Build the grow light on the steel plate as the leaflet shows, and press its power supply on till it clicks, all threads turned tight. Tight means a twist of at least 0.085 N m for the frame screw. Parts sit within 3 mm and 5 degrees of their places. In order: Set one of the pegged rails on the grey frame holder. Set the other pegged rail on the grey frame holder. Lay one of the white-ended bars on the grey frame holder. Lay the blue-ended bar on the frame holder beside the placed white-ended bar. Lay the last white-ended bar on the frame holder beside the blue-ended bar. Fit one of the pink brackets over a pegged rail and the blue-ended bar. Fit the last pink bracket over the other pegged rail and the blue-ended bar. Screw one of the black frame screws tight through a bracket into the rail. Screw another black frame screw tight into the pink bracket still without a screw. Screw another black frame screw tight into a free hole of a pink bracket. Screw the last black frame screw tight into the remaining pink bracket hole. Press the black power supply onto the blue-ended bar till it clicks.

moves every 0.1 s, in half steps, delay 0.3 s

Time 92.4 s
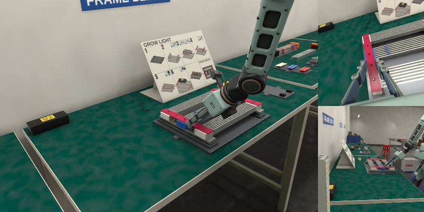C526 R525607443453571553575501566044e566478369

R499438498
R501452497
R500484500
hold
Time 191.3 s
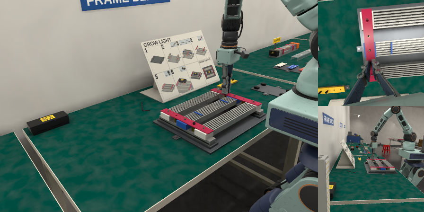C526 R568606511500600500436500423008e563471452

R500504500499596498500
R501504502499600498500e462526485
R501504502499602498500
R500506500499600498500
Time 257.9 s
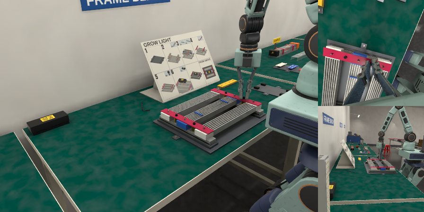C526 R583606494500600500579500439008e590459454

R494500502500620500500
R493500504500622500500e464510486
R493500504500622500500e459512484
R494500506499620498500
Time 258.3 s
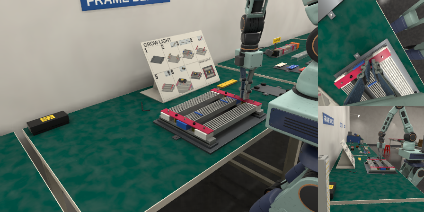C526 R583606494501600500514500401008e584460451

R494500506501620497500
R494502506502620499500
R494502508502620499500e457518484
R495502510502622499500e450522483
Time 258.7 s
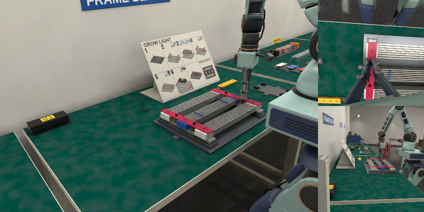C526 R583606493501600499431500428008e575462447

R497502509501620497500e450524483
R497502509501620497500e450526483
R497502509501622497500e448530481
R499502509503620497500e450532481
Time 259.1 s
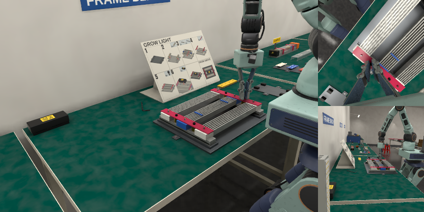C526 R583606493500600499402500520008e566466444

R501502508501622497500e450534481
R501502508501622497500e450538483
R501502508501620496500e452540482
R502502506501622496500e455542483
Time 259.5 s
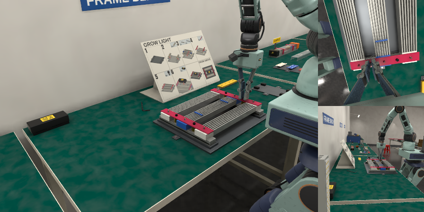C526 R582606493499600499445500584008e556473440

R502502506501620496500
R502502506501620497500e460542486
R501502504499620498500
R501502504499620498500e465542488
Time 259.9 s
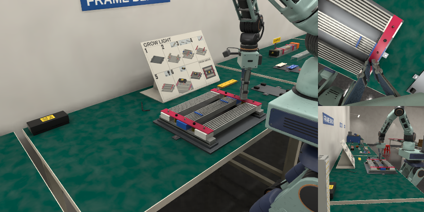C526 R582606494500600500531501595008e547481436

R501502502499620496500
R499502503499620496500
R499502503499594498500e479532492
R499502503500548500500
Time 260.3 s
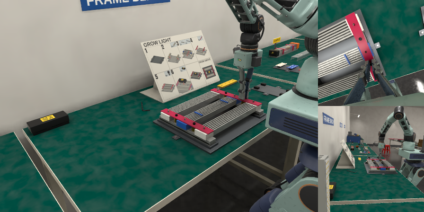C526 R583606494500600500594500535008e540489434

hold
hold
R496502501502500499510
hold
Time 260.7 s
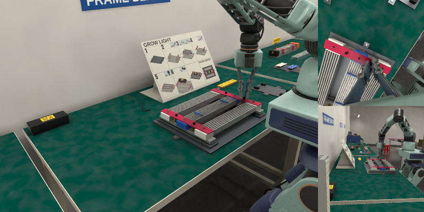C526 R583606494500600500598500482008e537493433

hold
R501500502
R501500502500492500500
R501498502500452500500
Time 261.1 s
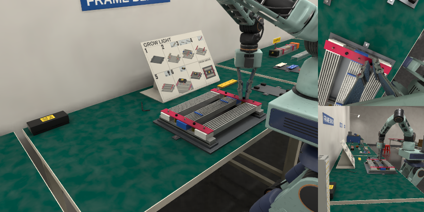C526 R583606494500600500598500482018e537493432

R500496500501406502500e519470506
R500496500501384502500
R499498498501380502500
R500500500501382502500e531462511
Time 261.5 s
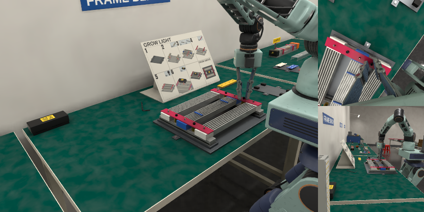C526 R583606494500600500600500507019e539490433

R500500500501382502500
R498500501501382502500
R500498500501382502500
R500498500503382501500e539464510
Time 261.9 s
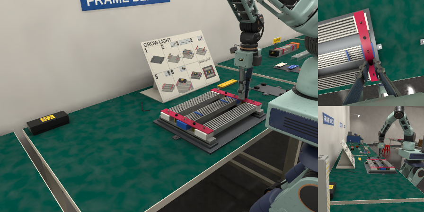C526 R583605494500600500557500582019e546481436

R500500500503382501500
R499500498500380500500
R500500500500382500500
R500500500501382502500e545472517
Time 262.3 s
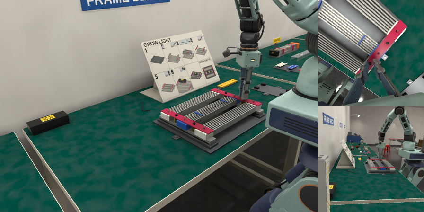C526 R583605494500600500460500592019e555473439

R500500500501382502500
R500498500501382502500
R502498499501382502500
R502500499500382500500
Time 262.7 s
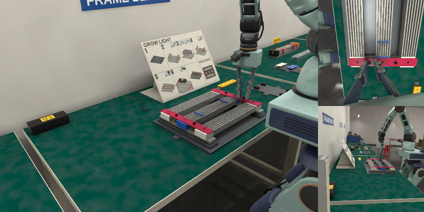C526 R583606494500600500407500537019e566466443

R500500500500382500500e534486514
R500500500501382502500
R500500500501382502500
R500500500501382502500
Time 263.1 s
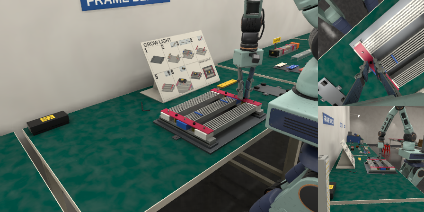C526 R583605494500600500413500450019e575462447

R500500500501382502500e529492512
R502498499500382500500
R499498498500382500500
R500500500501384502500
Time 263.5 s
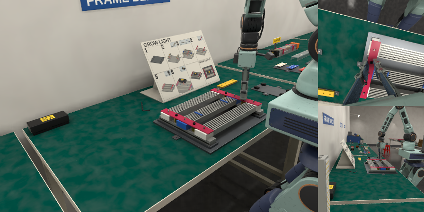C526 R583605495500600500496500400019e583459450

R500502500501380502500
R500504500501382502500
R500504500498392501500
R502504499500432500500
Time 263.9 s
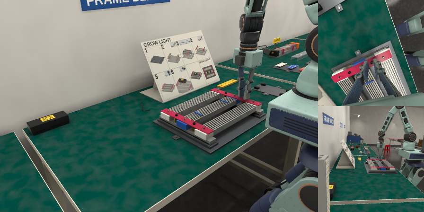C526 R583605494500600500568500427019e590458453

R500502500500474500482
hold
hold
hold
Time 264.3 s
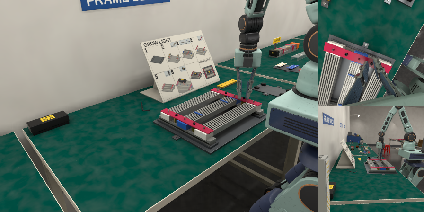C526 R583606494500600500598500482019e594458455

hold
hold
R498500501500510500500
R498500501500552500500e482502491
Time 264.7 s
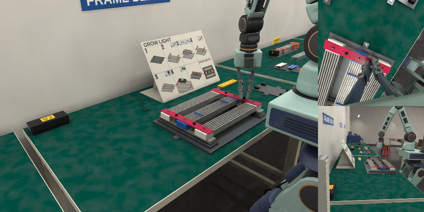C526 R583606494500600500598500483008e594458455

R498500501500594500500
R498500501500616500500
R496500501499622498500
R496500501499620498500e462506485
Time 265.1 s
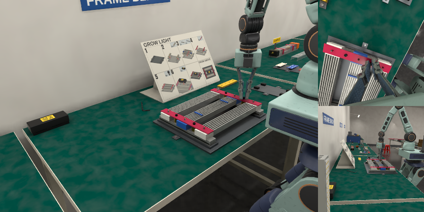C526 R583606494500600500591500458008e591459454

R494500502501620497500
R494500502501622497500
R493500504500620500500
R493500504500620500500
